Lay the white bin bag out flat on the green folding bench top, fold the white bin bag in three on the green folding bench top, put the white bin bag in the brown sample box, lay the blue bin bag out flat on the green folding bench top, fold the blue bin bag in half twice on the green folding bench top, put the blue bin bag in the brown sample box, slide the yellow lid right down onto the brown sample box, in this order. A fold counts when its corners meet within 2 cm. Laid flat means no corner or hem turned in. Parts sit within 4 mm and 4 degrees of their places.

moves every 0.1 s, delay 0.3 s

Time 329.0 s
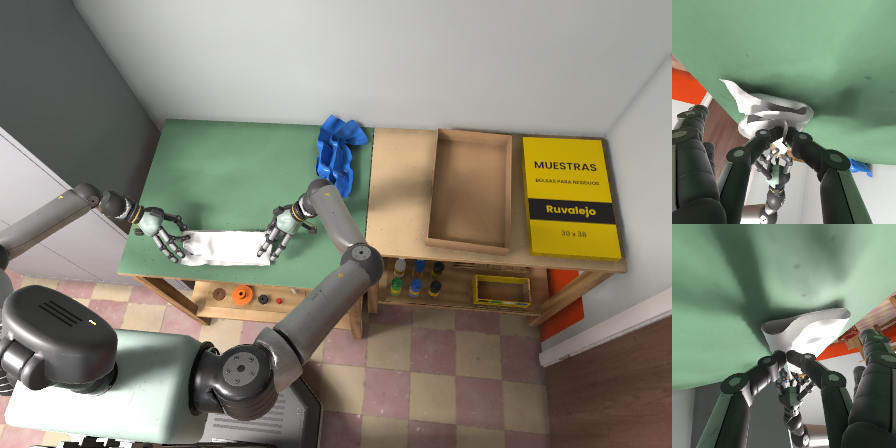C565 R430826397429569491497483401000t500495646i523588640m500509648r477588640e503742336 L362826400571569486503517599000t500508645i523412640m500493649r477411640e275743349

hold
hold
hold
hold
hold
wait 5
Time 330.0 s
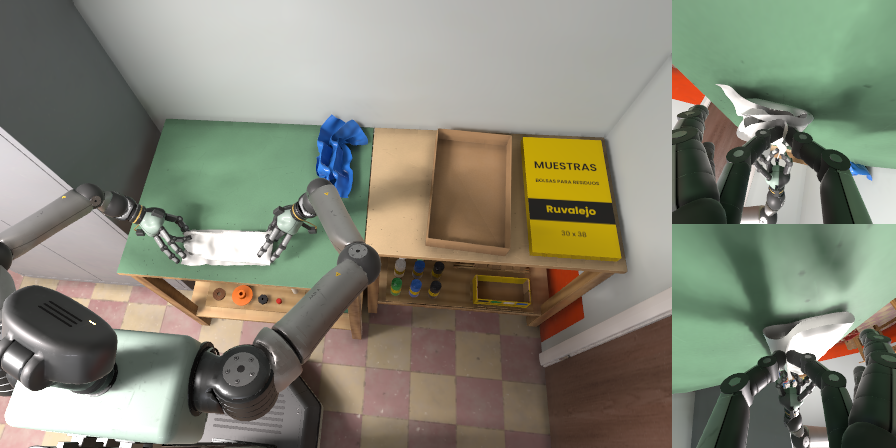C565 R430827398429570490497483402000t500495646i523588640m500509648r477588640e501742337 L362827400570570485503517598000t500508645i523412640m500493649r477411640e277744350

hold
hold
hold
hold
hold
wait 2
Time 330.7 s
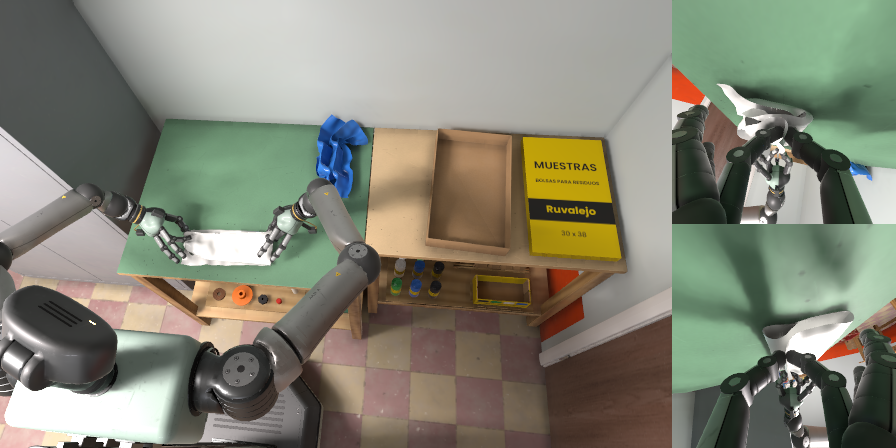C565 R430827398429570490497483402000t500495646i523588640m500509648r477588640e501742337 L362827400570570486503517598000t500508645i523412640m500493649r477411640e277744350

hold
hold
hold
hold
hold
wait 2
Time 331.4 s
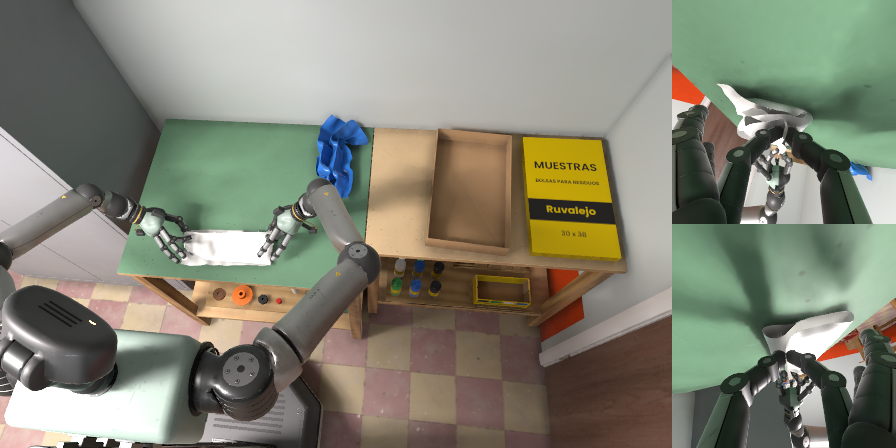C565 R430827398429570490497483402000t500495646i523588640m500509648r477588640e501742337 L362827400570570485503517598000t500508645i523412640m500493649r477411640e277744350

hold
hold
hold
hold
hold
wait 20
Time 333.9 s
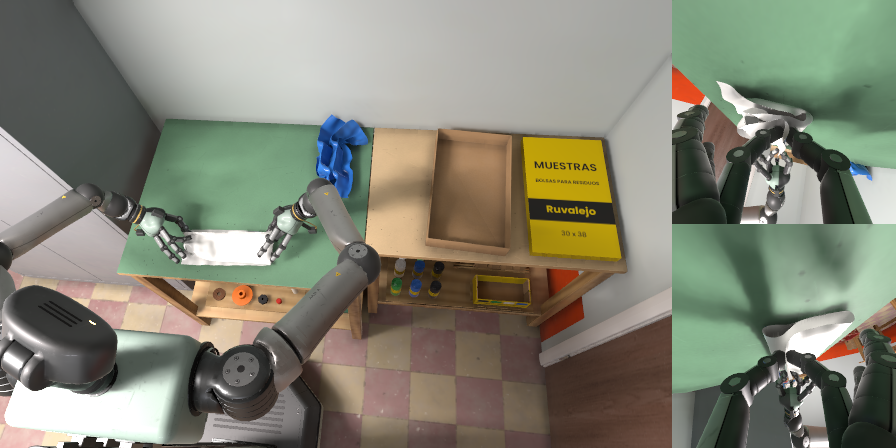C565 R430827398429570490497483402000t500495646i523588640m500509648r477588640e501742337 L362827400570570485503517598000t500508645i523412640m500493649r477411640e277744350

hold
hold
hold
hold
hold
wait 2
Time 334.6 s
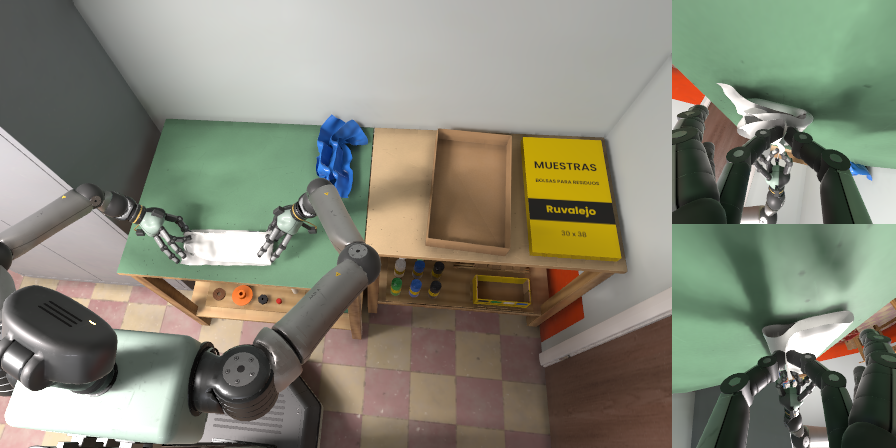C565 R430827398429570490497483402000t500495646i523588640m500509648r477588640e501742337 L362827400570570485503517598000t500508646i523412640m500493649r477411640e277744350

hold
hold
hold
hold
hold
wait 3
